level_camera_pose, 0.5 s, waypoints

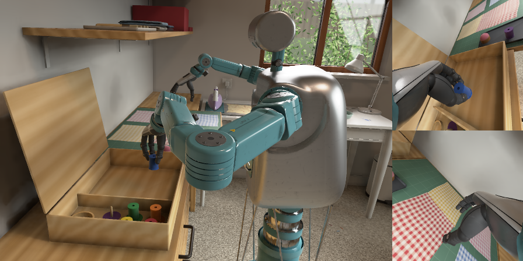R -54 339 1488, 0 100 0, -100 0 -2, 73, tips 15 3 125, 21 91 125, 4 91 125. L -119 390 857, 0 100 0, 67 0 -74, 23, tips 15 -27 124, 25 -64 126, 6 -65 125. Base. Camera 532, 1 32 95, 100 -4 0
R487585622500600500400500498073t500500500i500500500m500500500 L470597464500600500567500426023t500500500i500500500m500500500 B500500500

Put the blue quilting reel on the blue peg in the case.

Rt500501500 L445600422500600500581500441008t503485496i497510497m500505498
